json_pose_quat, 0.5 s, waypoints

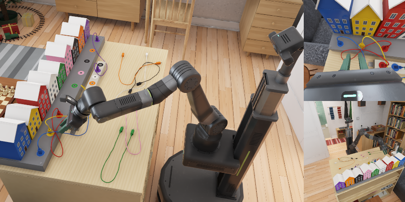R 716 320 992, 62 14 -77, 22 -98 0, 24. Base. Camera 298 1066 1962, 6 -71 -70, -99 -15 7
{"arm": {"position": [0.716, 0.320, 0.992], "rotation": [0.036, -0.936, -0.103, -0.334], "gripper": 0.024}, "base": [0.000, 0.000, 0.000]}

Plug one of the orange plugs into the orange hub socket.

{"arm": {"position": [0.687, 0.123, 0.993], "rotation": [0.074, -0.922, -0.297, -0.239]}}
